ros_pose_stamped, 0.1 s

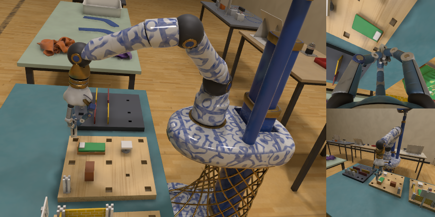R 578 98 114, 5 0 -100, 100 2 5, 10, tips 0 -5 145, 15 8 146, -15 8 145. Base. Camera 497 920 692, -22 -83 -51, -98 17 15
pose: {position: {x: 0.5779, y: 0.0979, z: 0.1139}, orientation: {x: 0.700, y: 0.714, z: 0.018, w: 0.021}}
gripper: {position: 0.0098}
thumb: {thumb_x: 0.0000, thumb_y: -0.0047, thumb_z: 0.1447}
index: {index_x: 0.0152, index_y: 0.0079, index_z: 0.1456}
middle: {middle_x: -0.0150, middle_y: 0.0078, middle_z: 0.1455}
base: {forward: 0.0000, left: 0.0000, turn_left: 0.000}

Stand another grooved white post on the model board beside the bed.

pose: {position: {x: 0.5788, y: 0.1482, z: 0.1034}, orientation: {x: 0.700, y: 0.713, z: 0.025, w: 0.024}}
gripper: {position: 0.0000}
thumb: {thumb_x: 0.0000, thumb_y: 0.0074, thumb_z: 0.1372}
index: {index_x: -0.0039, index_y: -0.0003, index_z: 0.1355}
middle: {middle_x: 0.0044, middle_y: -0.0013, middle_z: 0.1345}
base: {forward: 0.0001, left: -0.0001, turn_left: 0.000}
